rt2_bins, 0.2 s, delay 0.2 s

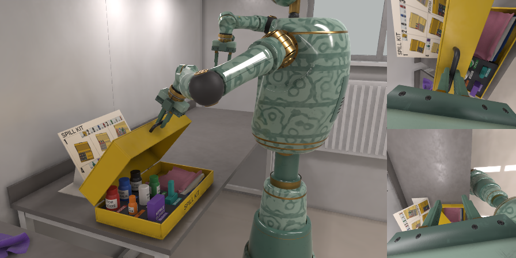R 380 -231 475, 10 0 -100, -98 -19 -10, 49. L 414 296 324, 52 2 -85, -85 -3 -52, 12. Base. Camera -210 1314 667, 42 -86 -30, -90 -43 -1

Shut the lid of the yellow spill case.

0 128 128 128 128 128 128 142 116 128 120 129 125 129 235 128 128 128
